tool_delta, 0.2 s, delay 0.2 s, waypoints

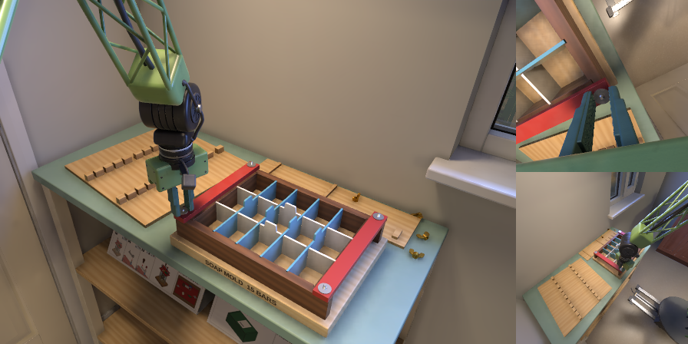R -144 537 657, 1 100 0, -78 0 -63, 21. Base. Camera 632, 1 55 84, 100 -3 0

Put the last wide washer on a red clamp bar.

R500500504499499501507 B500500500
